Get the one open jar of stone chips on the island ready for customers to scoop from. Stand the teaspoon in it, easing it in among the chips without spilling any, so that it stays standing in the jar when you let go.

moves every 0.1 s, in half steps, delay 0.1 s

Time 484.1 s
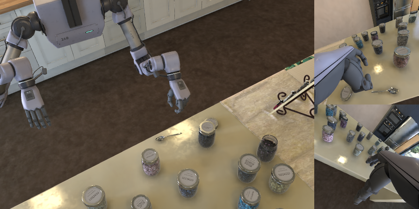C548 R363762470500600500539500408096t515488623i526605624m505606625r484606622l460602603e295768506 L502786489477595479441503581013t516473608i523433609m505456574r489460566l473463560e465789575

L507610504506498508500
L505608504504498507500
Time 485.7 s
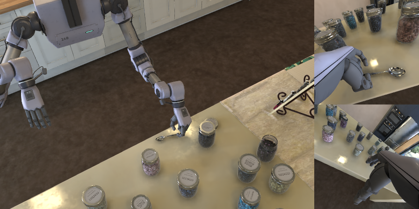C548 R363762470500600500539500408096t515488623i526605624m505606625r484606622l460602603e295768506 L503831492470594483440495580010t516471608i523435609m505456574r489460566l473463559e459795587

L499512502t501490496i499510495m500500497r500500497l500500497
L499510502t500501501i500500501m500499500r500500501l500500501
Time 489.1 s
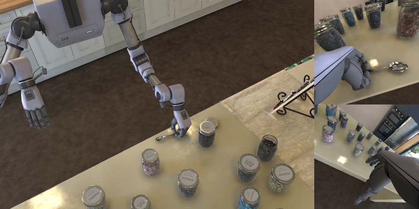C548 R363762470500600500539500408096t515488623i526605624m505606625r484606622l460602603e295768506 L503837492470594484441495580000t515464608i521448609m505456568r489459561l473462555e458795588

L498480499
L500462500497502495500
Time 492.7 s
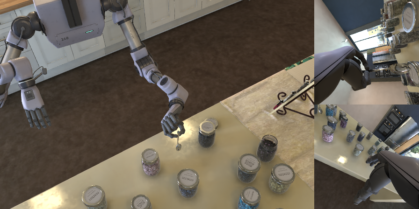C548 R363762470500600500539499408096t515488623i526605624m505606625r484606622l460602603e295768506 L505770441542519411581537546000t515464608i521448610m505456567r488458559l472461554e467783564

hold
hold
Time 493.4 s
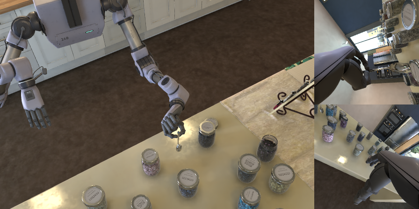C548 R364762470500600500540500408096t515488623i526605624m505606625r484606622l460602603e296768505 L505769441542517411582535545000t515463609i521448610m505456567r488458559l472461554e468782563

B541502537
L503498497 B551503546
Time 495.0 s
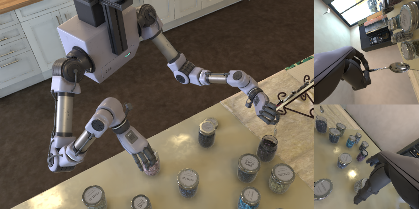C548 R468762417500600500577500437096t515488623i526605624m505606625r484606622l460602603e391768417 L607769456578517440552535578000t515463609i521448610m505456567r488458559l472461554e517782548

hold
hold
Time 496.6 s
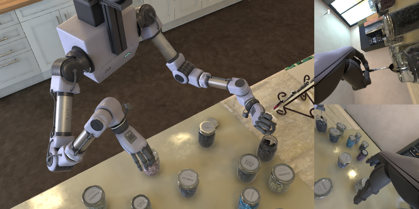C548 R468762417500600500577500437096t515488623i526605624m505606625r484606622l460602603e390768418 L606785455578516440552536577000t515463609i521448610m505456567r488458559l472461554e516783550

L500514500
L500514500
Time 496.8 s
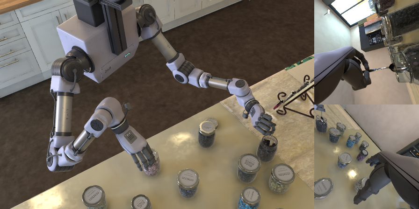C548 R468762417500600500577500437096t515488623i526605624m505606625r484606622l460602603e390768418 L606786455578516440552537577000t515463609i521448610m505456567r488458559l472461554e516783550

L500514500
L500512500
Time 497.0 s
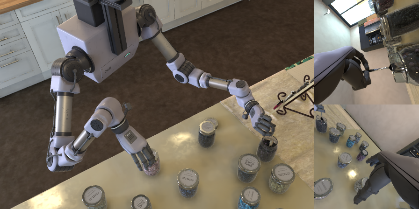C548 R468762417500600500577500437096t515488623i526605624m505606625r484606622l460602603e390768418 L606788455578516440552537577000t515463609i521448610m505456567r488458559l472461554e516783550

L500514500
L500514500
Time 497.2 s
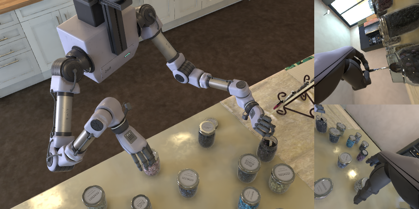C548 R468762417500600500577500437096t515488623i526605624m505606625r484606622l460602603e390768418 L606789455578516440552537577000t515463609i521448610m505456567r488458559l472461554e516783550

L500514500
L500512500
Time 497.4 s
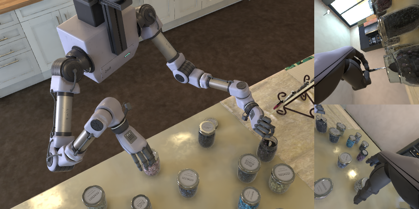C548 R468762417500600500577500437096t515488623i526605624m505606625r484606622l460602603e390768418 L606791455578516440552537577000t515463609i521448610m505456567r488458559l472461554e517783550

L500514500
L500514500
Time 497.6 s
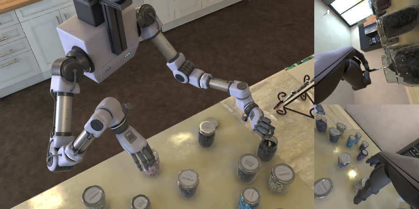C548 R468762417500600500577499437096t515488623i526605624m505606625r484606622l460602603e390768418 L606792455578516440552537577000t515463609i521448610m505456567r488458559l472461554e517783550

L500514500
L500514500
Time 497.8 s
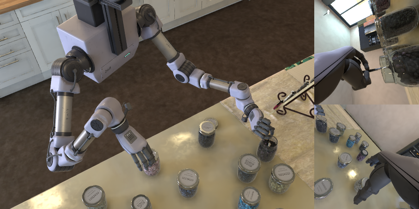C548 R468762417500600500577500437096t515488623i526605624m505606625r484606622l460602603e390768418 L606793455578516440552537577000t515463609i521448610m505456567r488458559l472461554e517783550

L498514501
L499514502
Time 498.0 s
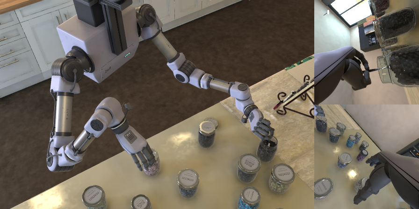C548 R468762417500600500577500437096t515488623i526605624m505606625r484606622l460602603e390768418 L606795455578516440552537577000t515463609i521448610m505456567r488458559l472461554e517783550

L500516500
L500514500
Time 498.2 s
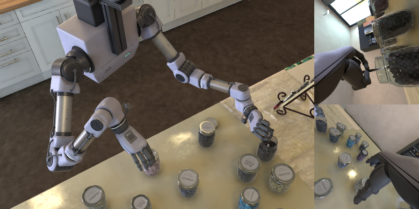C548 R468762417500600500577500437096t515488623i526605624m505606625r484606622l460602603e390768418 L606796455578516440552537577000t515463609i521448610m505456567r488458559l472461554e517783551

L498514499
L499516502
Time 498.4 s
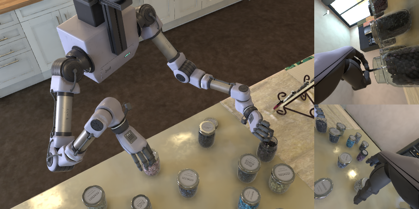C548 R468762417500600500577499437096t515488623i526605624m505606625r484606622l460602603e390768418 L606797455578516440552537577000t515463609i521448610m505456567r488458559l472461554e517782550

L500514500t501496498i499505496
L500508500t501497499i500505497
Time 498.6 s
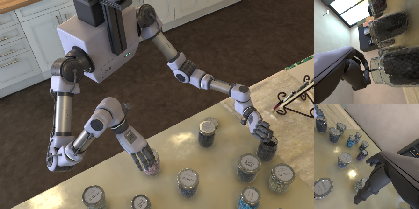C548 R468762417500600500577500437096t515488623i526605624m505606625r484606622l460602603e390768418 L606799455578516440552537577000t515463609i521448610m505456567r488458559l472461554e518782550

hold
hold
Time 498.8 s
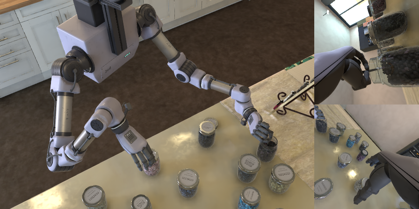C548 R468762417500600500577499437096t515488623i526605624m505606625r484606622l460602603e390768418 L606800455578516440552537577000t515463609i521448610m505456567r488458559l472461554e518782550

hold
Lt501498499i500503498
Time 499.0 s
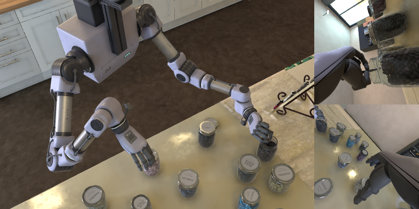C548 R468762417500600500577500437096t515488623i526605624m505606625r484606622l460602603e390768418 L606800455578516440552537577000t515463609i521448610m505456567r488458559l472461554e518782550

Lt500499499i500501499
Lt500501500i500499500
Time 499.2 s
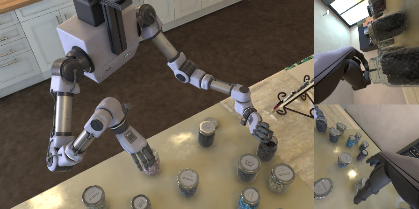C548 R468762417500600500577499437096t515488623i526605624m505606625r484606622l460602603e390768418 L606800455578516440552537577000t515463609i521448610m505456567r488458559l472461554e518782550

hold
Lt500501500i500499500
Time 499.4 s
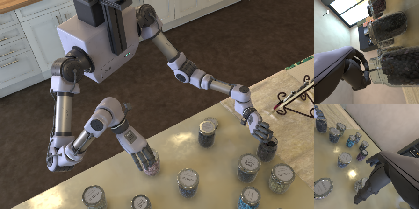C548 R468762417500600500577499437096t515488623i526605624m505606625r484606622l460602603e390768418 L606800455578516440552536577000t515464609i521447610m505456567r488458559l472461554e518782550

L500500500t500502500i500498500
Lt500504500i500496500
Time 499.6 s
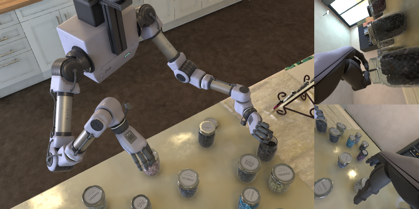C548 R468762417500600500577500437096t515488623i526605624m505606625r484606622l460602603e390768418 L606800455578516440552536577000t515464609i521447610m505456567r488458559l472461554e518782550

Lt501507500i501492500m500500502r500501502l500501502
Li501492500m500500505r500501504l500501504
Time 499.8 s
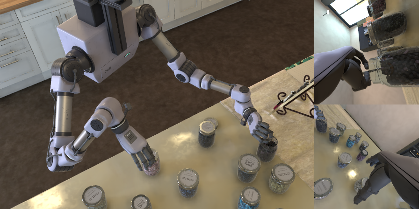C548 R468762417500600500577500437096t515488623i526605624m505606625r484606622l460602603e390768418 L606800455578516440552536577001t515467609i522444610m505456567r488458559l472461554e518782550

Lt500503500m500500506r500501505l500501504
Lt500499500i500498499r500501505l500501504
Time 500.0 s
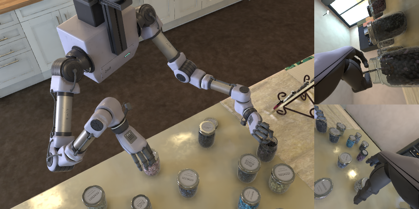C548 R468762417500600500577500437096t515488623i526605624m505606625r484606622l460602603e390768418 L606800455578516440552536577008t516471609i522438610m505457570r489459562l473462556e518782550

Lt500499500m500500503
L498500501i500499500
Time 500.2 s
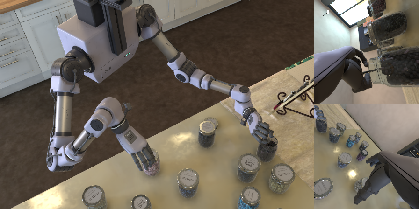C548 R468762417500600500577499437096t515488623i526605624m505606625r484606622l460602603e390768418 L606800455578516440552536577008t515470609i522438610m505457573r489460565l473462558e518782550

L486496510t500504500i500496500
L473490521t500507500i501492500
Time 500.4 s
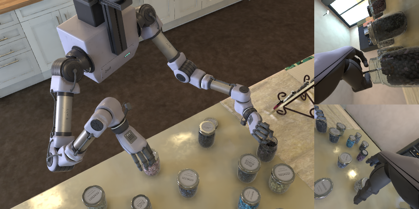C548 R468762417500600500577499437096t515488623i526605624m505606625r484606622l460602603e390768418 L606800456578516440552536577008t516470609i522437610m505457574r489460566l473462559e518782550

L456480533t500510500i501490500
L448470539
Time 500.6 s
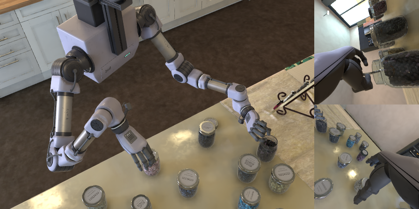C548 R468762417500600500577500437096t515488623i526605624m505606625r484606622l460602603e391768418 L602798458578516440552536577015t515475609i523432610m505457574r489460566l473462559e515785553

L445460542
L450458539
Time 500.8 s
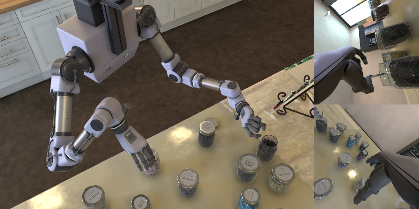C548 R468762417500600500577500437096t515488623i526605624m505606625r484606622l460602603e391768418 L597795463578516440552536577023t515480609i523427610m505457574r489460566l473462559e509789558

L458462533
L468470524
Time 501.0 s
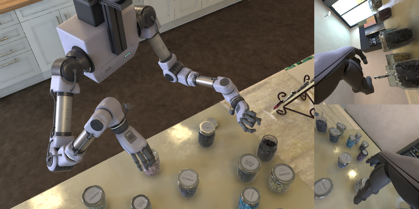C548 R468762417500600500577500437096t515488623i526605624m505606625r484606622l460602603e390768418 L592791467578516440552536577024t515480609i523426610m505457574r489460566l473462559e504792562

L484484512
L495494503
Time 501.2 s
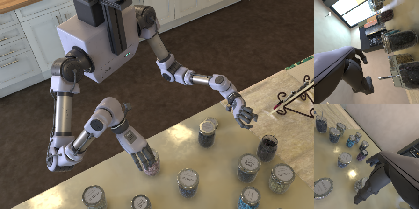C548 R468762417500600500577500437096t515488623i526605624m505606625r484606622l460602603e390768418 L589788469578516440552536577024t515480609i523426610m505457574r489460566l473462559e501794565

L500500500
L500500500
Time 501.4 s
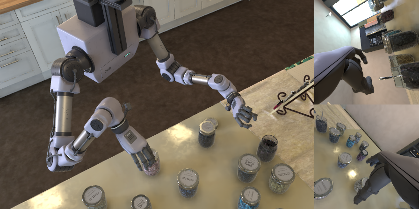C548 R468762417500600500577500437096t515488623i526605624m505606625r484606622l460602603e390768418 L589788469578516440552536577024t515480609i523426610m505457574r489460566l473462559e500794566

hold
hold
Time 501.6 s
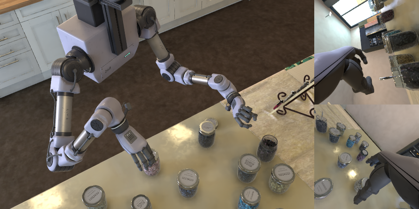C548 R468762417500600500577500437096t515488623i526605624m505606625r484606622l460602603e390768418 L588788469578516440552537577024t515480609i523426610m505457574r489460566l473462559e500794566

hold
hold
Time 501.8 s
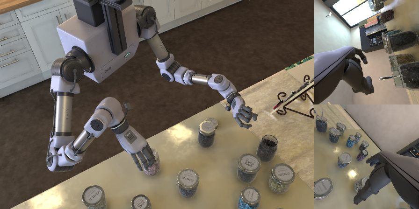C548 R468762417500600500577500437096t515488623i526605624m505606625r484606622l460602603e390768418 L589788469578516440552537577024t515480609i523426610m505457574r489460566l473462559e500794566

hold
hold
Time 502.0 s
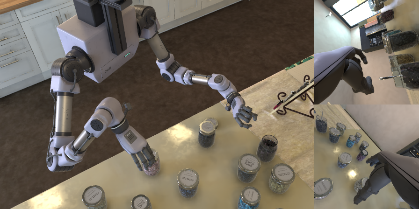C548 R468762417500600500577500437096t515488623i526605624m505606625r484606622l460602603e390768418 L589788469578516440552537577024t515480609i523426610m505457574r489460566l473462559e500794566

hold
hold
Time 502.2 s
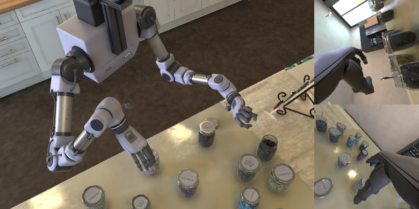C548 R468762417500600500577500437096t515488623i526605624m505606625r484606622l460602603e390768418 L589788469578516440552536577024t515480609i523426610m505457574r489460566l473462559e500794566

hold
hold
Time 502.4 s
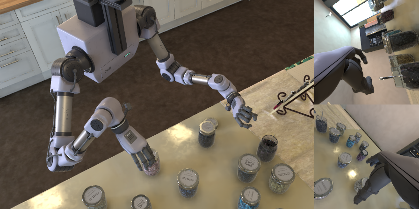C548 R468762417500600500577500437096t515488623i526605624m505606625r484606622l460602603e390768418 L589788469578516440552536577024t515480609i523426610m505457574r489460566l473462559e500794566

hold
hold
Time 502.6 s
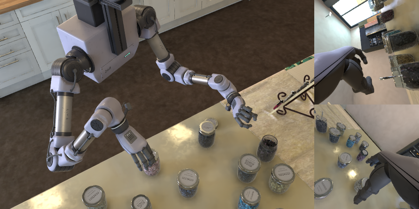C548 R468762417500600500577500437096t515488623i526605624m505606625r484606622l460602603e390768418 L589788469578516440552536577024t515480609i523426610m505457574r489460566l473462559e500794566

hold
hold
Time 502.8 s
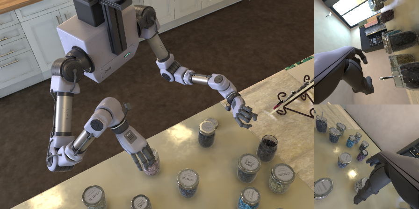C548 R468762417500600500577500437096t515488623i526605624m505606625r484606622l460602603e390768418 L589788469578516440552536577024t515480609i523426610m505457574r489460566l473462559e500794566

done
